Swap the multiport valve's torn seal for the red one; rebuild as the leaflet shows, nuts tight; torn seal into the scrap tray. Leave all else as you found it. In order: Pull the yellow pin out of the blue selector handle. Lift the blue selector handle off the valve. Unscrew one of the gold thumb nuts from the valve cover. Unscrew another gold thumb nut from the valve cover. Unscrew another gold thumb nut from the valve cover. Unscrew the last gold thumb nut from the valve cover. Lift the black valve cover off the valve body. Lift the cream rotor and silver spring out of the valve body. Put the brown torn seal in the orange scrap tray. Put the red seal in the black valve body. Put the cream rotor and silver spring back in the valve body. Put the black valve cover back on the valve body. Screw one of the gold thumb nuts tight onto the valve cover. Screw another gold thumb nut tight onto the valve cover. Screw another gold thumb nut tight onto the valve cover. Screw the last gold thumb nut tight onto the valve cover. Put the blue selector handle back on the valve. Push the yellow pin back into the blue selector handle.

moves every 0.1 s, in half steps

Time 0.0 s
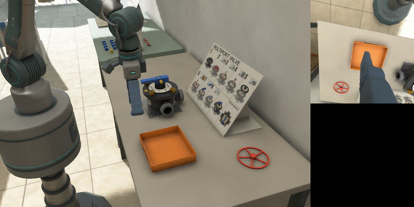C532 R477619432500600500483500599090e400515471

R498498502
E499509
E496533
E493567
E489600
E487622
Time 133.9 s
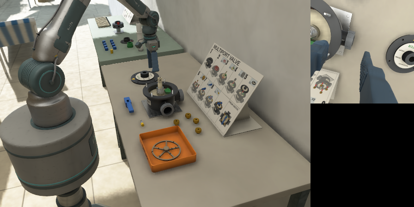C532 R486655578500600499472501596064e437535519

R472538594
R472538594
R473540592
R473540592
R473538592
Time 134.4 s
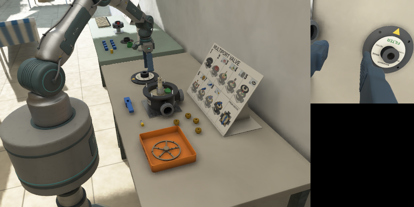C532 R479666604500600498472501596064e436551536

R472538594
R471538590
R473536584
R480526567
R486518546
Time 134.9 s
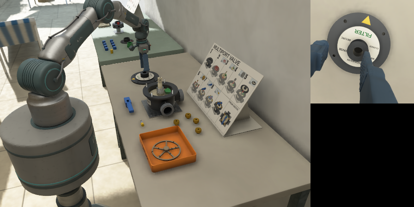C532 R473676626500600498472501596064e434572550

R494506521
R496500505
hold
hold
R497512497
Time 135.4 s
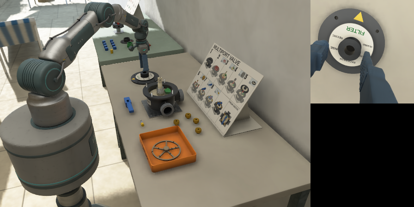C532 R472678630500600499472501596064e433576552

R496528499502500499500
R497538497
R499534498
R499524496
R500514494
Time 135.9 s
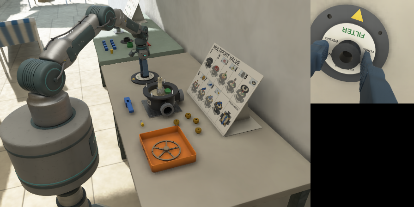C532 R472687630500600500472500596064e434580553

R500504492
R500500492
hold
hold
R497496497500500500460
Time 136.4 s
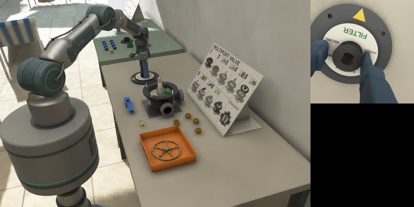C532 R472688630500600500472500596064e434580553

R497496497500500500460
R499496498500500500460
R499498498500500500490
R499498498500500500490
R497498497500500500490
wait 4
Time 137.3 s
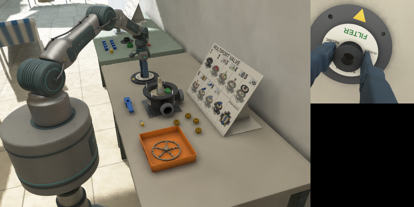C532 R472688630500600500472500596051e434580553

hold
R499482496
R500466492
R506448471
R512442443
R520436425
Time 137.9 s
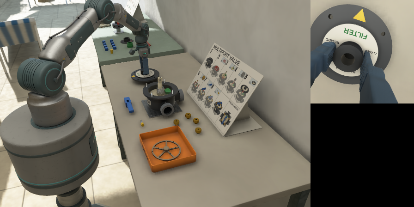C532 R473680624500600501472499596051e434569548

R523434415
R522436415
R522436415
R521436412
R521436412
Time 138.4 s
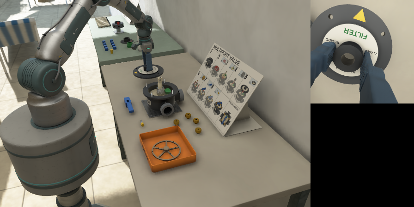C532 R480664601500600501472499596051e436547533

R523436413
R523436413
R523436413
R523438411
R525446407
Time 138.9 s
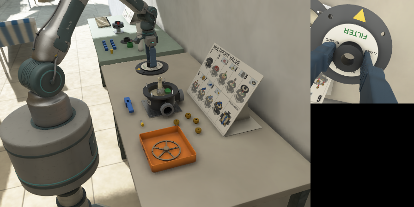C532 R485649581500600501472499596051e434532516

R525456405
R526468401
R527478399
R523488405
R519494418
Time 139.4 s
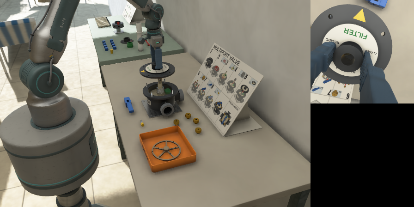C532 R493641555500600501472499596051e433523501

R513510448
R507524475
R500520492
hold
hold
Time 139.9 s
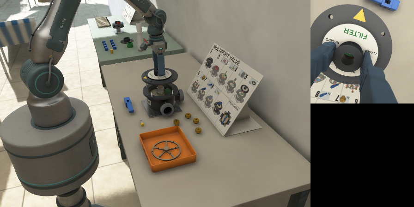C532 R495645546500600500472500596051e435523499

hold
R499506498
R501518498
R501528498
R499532498
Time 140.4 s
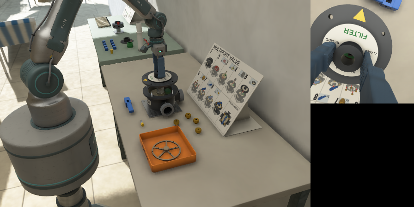C532 R495649546500600500472500596051e437525500

R497534497
R497534497
R499530498
R499524498
R499522498
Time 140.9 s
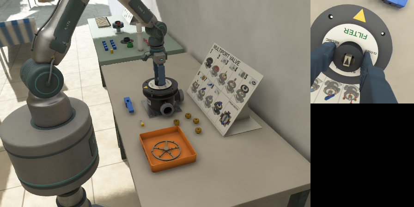C532 R495658546500600500472500596051e441529503

R499520498
R497514497
R499508498
hold
hold
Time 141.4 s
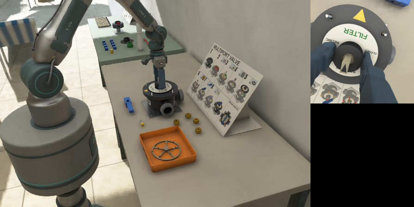C532 R495663546500600500472500596051e443530505

hold
hold
R499498498500500500513
hold
hold
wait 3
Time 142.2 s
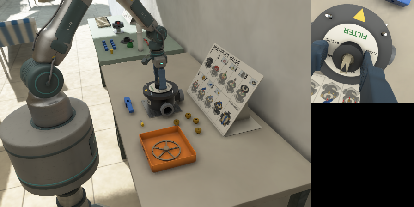C532 R495663546500600500472500596064e443530505

R495486503
R494474505
R497458503
R499446498500500500471
R505442491500498500500
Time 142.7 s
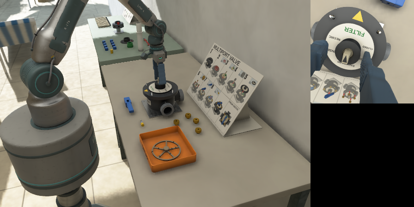C532 R495657547500600500472500596064e439527503

R514448481500494500500
R533466460500488500500
R552486441500482500500
R560510430500480500500
R560530429500478500500
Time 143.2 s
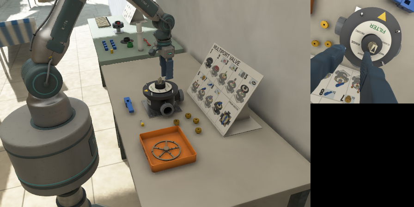C532 R504648537500600501462500593035e442526496

R558542431500478500500
R556548434498480499500
R554554436498482499500
R553560440499482497500
R549564441499482497500
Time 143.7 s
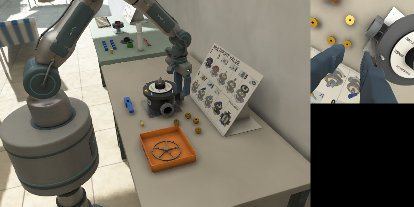C532 R521663518499600500444499583035e456535491

R548566443501482498500
R544564446500484500500
R542560449498486499500
R532546461500488497500
R521532473500492497500
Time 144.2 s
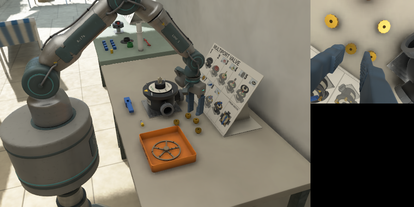C532 R532679506499600500433499575035e469547487

R511514485
hold
hold
R497496500500500500500
hold
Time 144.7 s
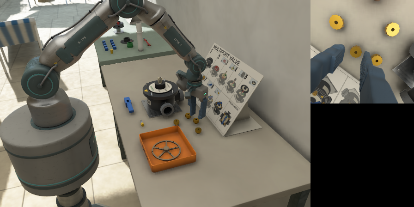C532 R535682503500600500432500573035e471549486

R499500499
R499516501
R499532501
R497538500
R499530499
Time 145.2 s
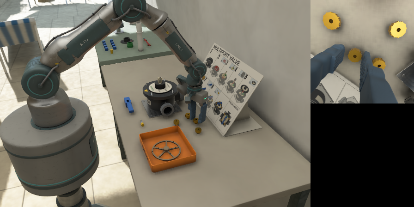C532 R535689504500600500432500573035e473553487

R500518497
R501506496
R501500496
hold
hold
R499498499500500500494
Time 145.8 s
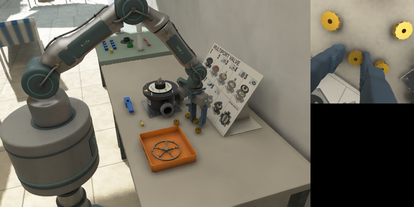C532 R535691503500600500432500573035e474555487

hold
hold
hold
R497498500500500500471
hold
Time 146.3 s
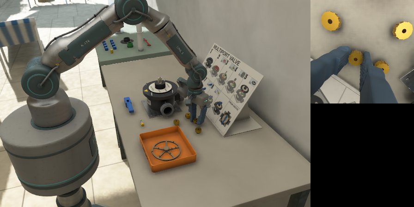C532 R535691503500600500432500573025e475555487

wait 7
R497498500
hold
hold
R497482500
R496462502
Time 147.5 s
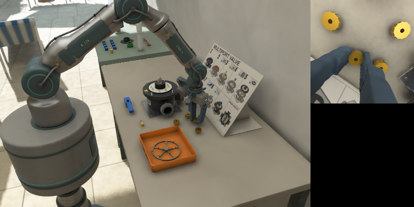C532 R535689503500600500432500573024e474554487

R485444510500496500500
R471434519500494500500
R457424533500490500500
R444418543500488500500
R437418547500486500500
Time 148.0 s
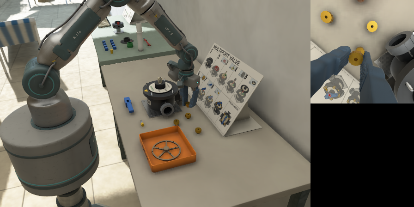C532 R525671511501600500426500567024e462540489

R436418548500486500500
R436422551500486503500
R432428553500486503500
R429434555501484502500
R423442557501484502500
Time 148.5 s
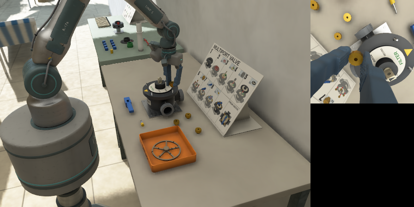C532 R507652526501600500417500556024e444526492

R419456561501482502500
R416474565501482502500
R414492566501482502500
R413510567501482502500
R423530560501482502500
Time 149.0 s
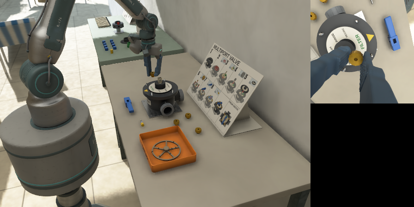C532 R484649543500600500409500542024e431520497

R436546548501486502500
R460550528501492502500
R479542513502496499500
R493524503
hold
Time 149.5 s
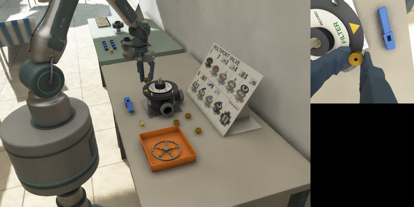C532 R477660549500600500407500536024e431524505

hold
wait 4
R500496496
hold
hold
R497498499
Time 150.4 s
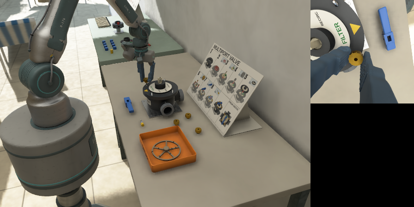C532 R477659549500600500407500536024e431524505

hold
R497500499
R499504498
R499508498
R499506498
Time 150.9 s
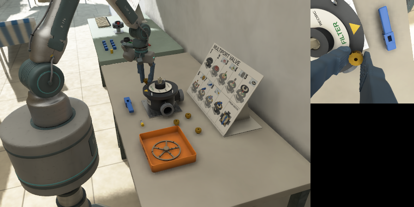C532 R477661549500600500407500536024e432525505

R499506498
R497506499
R497508499
R497506497
hold
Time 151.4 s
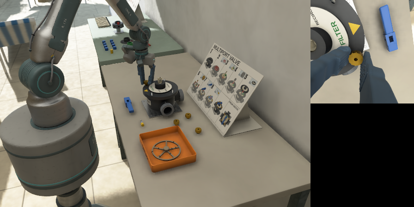C532 R477663549500600500407500536025e433526506

R497500499
hold
hold
R501500502500548500500
R502500506500598500500
R506500506500618500500
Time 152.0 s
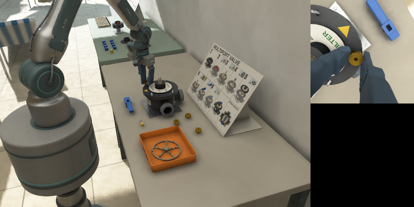C532 R478663550500600500432500574024e434526507

R507500505500620500500
R509500502500620500500
R509500500500612500510
R504500499500572500504
hold
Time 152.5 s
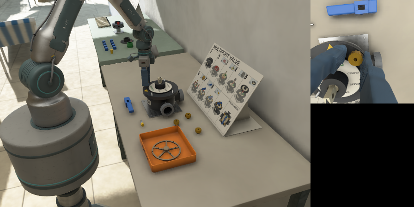C532 R480664551500600500511500599032e435527508

hold
hold
hold
R502496496504500500500
R515494492518500498500
R529494488530500496500
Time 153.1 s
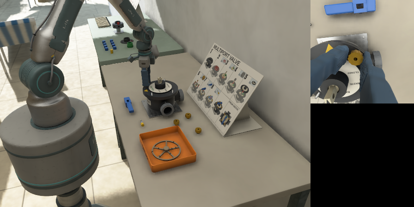C532 R481664551500600503512497599029e436527506

R527494502524500497500
R507494517
R466494525
R434498517
R443496499
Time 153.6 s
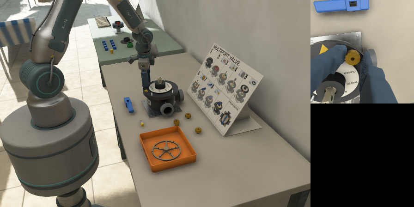C532 R479663553502599515512485598032e434525504

R478496480
R530498474
R563500479
R552500496
R516498517
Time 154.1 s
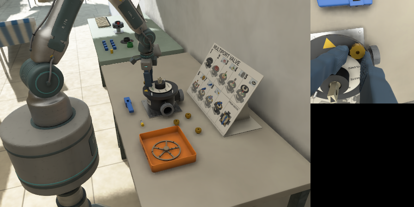C532 R485663551501599516512484598029e437526503

R467496527
R432498517
R443496499
R480496479
R532498474
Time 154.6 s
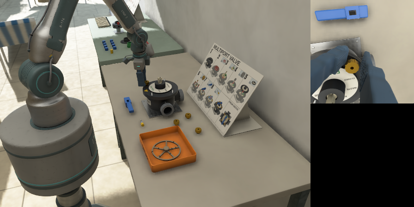C532 R476663552502599515512484598029e432523503

R561500480
R552500496
R518498517
R466496525
R432496517
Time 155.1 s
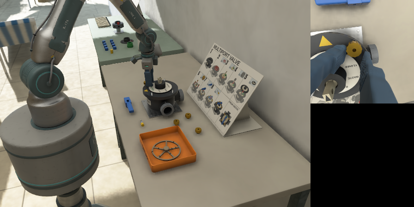C532 R485663553501599516512484598032e436526504

R441496499
R480496479
R532498474
R563500480
R552500496
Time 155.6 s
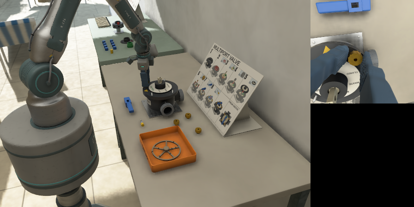C532 R482663551502599516512484598029e436525502

R516498517
R467496527
R432496517
R441496499
R476496480
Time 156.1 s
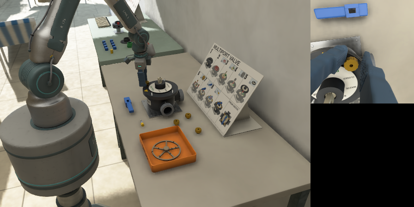C532 R476663553502599515512485598029e432524504

R514498475
R531498482
R525498483
hold
hold
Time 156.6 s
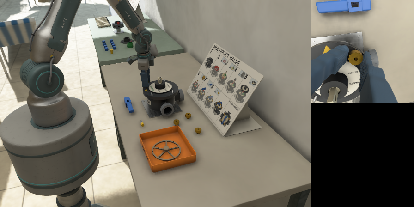C532 R481663551502599516512483598029e434524502

hold
R513498485
R530498486
R527498501
R506498519
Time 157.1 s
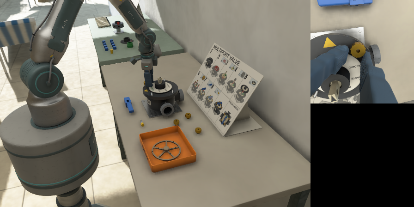C532 R485663551501599516512484598029e437526502

R465498527
R434498517
R443498499
R480498479
R532498474
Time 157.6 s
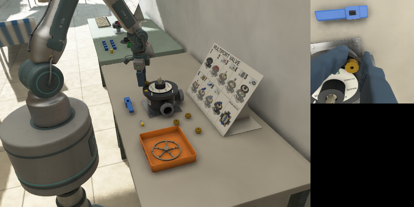C532 R476663552502599515512484598029e432524503

R564498482
R553498498
R518496519
R467496527
R430498518
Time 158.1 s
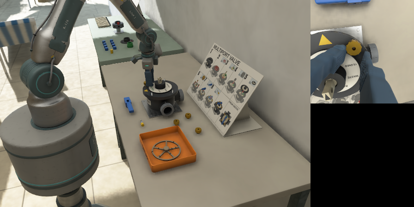C532 R484663553501599515511485598033e436526504

R435498498
R472498479
R526500477
R562500482
R567500498
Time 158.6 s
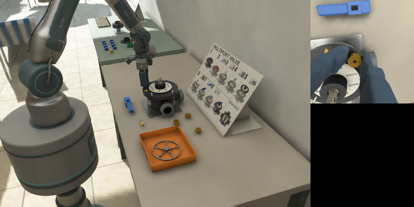C532 R481663551502599516511484598029e435525502

R528500517
R484496521
R461496508
R461496497
R479496494502502500469
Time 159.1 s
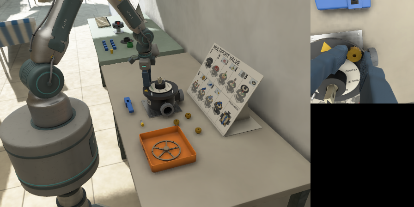C532 R482663552502599515511485598030e435525503

R492500491
hold
R500496498
R500496500500508500500
R506496499500544500500
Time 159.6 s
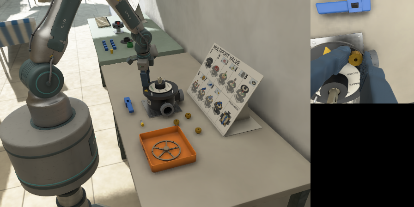C532 R480663551502599516514484598025e435525503

R509496496500580500500
R509496495502594499500
R505496493502592499500
R505498494502582499500
R504498493501574499500
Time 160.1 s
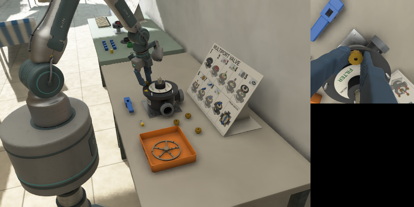C532 R483663550511599510577485563025e433524504

R503498492501566498500
R502498492501560498500
R501500492501554498500
R500500492500550500500
R499500492500546500500
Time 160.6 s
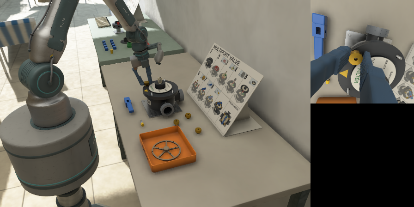C532 R483663549515599504597484520025e432524505

R499500492500538498500
R498500496500524498500
hold
hold
R498498498500500500500
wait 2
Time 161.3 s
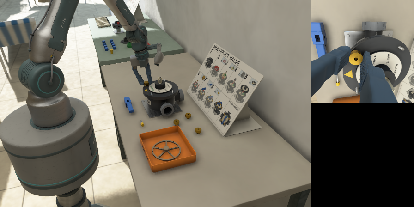C532 R483663548516599499599484499024e432525506

hold
hold
hold
hold
hold
R498498498500500500510
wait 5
R500486498502502500500
